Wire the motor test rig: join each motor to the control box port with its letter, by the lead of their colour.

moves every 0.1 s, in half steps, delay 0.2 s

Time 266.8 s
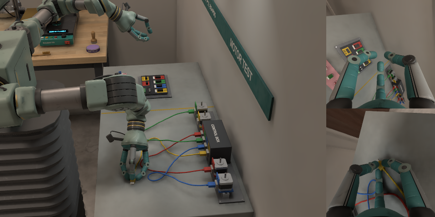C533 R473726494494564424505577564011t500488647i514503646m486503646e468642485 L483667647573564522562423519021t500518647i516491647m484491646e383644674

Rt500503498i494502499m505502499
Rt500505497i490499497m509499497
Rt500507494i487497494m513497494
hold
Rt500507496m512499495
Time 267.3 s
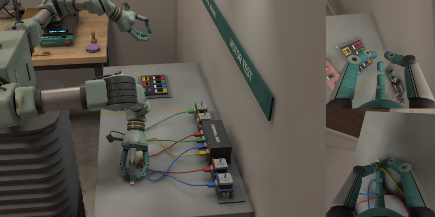C533 R473726493494564424505577564009t500492647i514503646m485504646e468642485 L483667647573564522562423519021t500518647i516491647m484491646e383644674

Rt500506497i488499495
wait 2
R498488498t500507497i486498494m514498494
R498474500500498500500i485498493m515498493
R501456510500488500500i485497493m515497493
R504442520500476500500i485496492
R510438535500464500500t500504498
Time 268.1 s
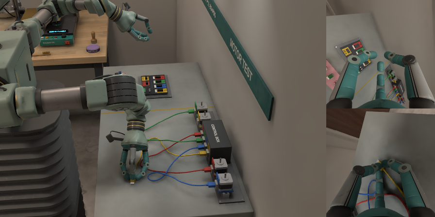C533 R473725493495564423505577564005t500496645i513503646m486504646e468641485 L483667647573564522562424519021t500518647i516491647m484491646e383644674

R515440547500456500500
R520450556500450500500
R523460560500448500500i484496492m516496493
R525468562500448500500
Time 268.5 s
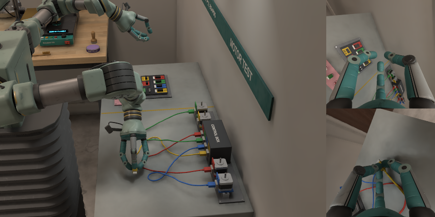C533 R475716498507564424494577564005t500496645i513504646m486504646e466632489 L483667647573564522562423519021t500518647i516491647m484491646e383644674

R527474563500448500500t500503498m516496492
R529480565500448500500
R529484565500448500500
R531488567500448500500i484497492m516497492
